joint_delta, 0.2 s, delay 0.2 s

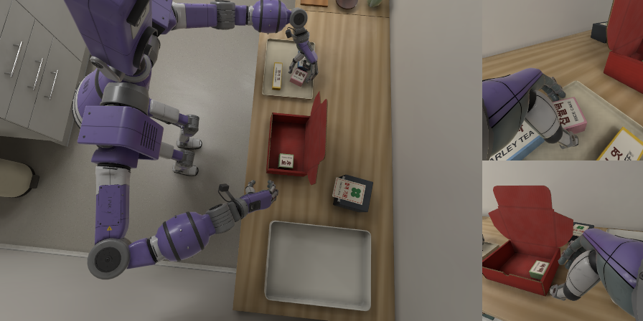R joints -49 93 65 118 94 -25 35, 488 -257 168, 7 59 -81, 100 0 9, 40, tips 15 19 125, 21 74 125, 4 74 126, -12 75 122. L joints 77 35 -30 50 88 -69 -24, 623 249 34, -21 -49 -85, -92 39 0, 70, tips 15 -4 125, 24 -89 125, 6 -89 125, -10 -40 66. Torso joints 393. Base. Camera 428 -364 1058, -2 20 -98, 100 10 0

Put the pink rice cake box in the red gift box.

R500500500500501500499501t500500500i500501500m500500500r500501500 L497495501490499506490497t500498500i500502500m500502500r500499500
